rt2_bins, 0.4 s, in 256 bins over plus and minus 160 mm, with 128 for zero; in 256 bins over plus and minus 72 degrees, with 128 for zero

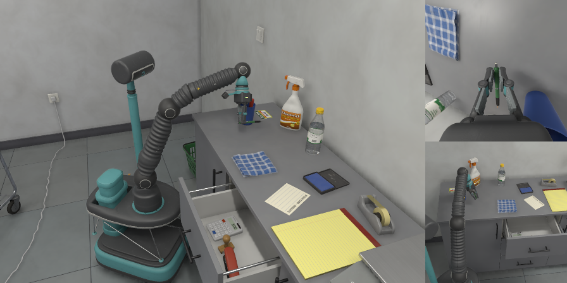R 527 166 942, 14 -36 -92, -73 59 -34, 11. Camera 858 -1201 1675, -28 81 -52, 94 33 0

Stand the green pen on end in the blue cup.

0 137 141 156 105 125 147 255
